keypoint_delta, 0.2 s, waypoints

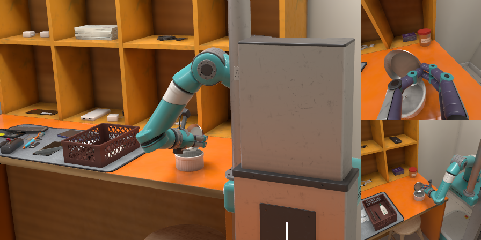R 34 542 1737, 60 29 75, 77 6 -64, 0, tips 0 -3 120, 10 6 123, -10 6 123. Camera 635, -1 26 96, 100 5 0

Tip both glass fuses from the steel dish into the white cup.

R495512495503475505503474505t500524484i500473482m500473482
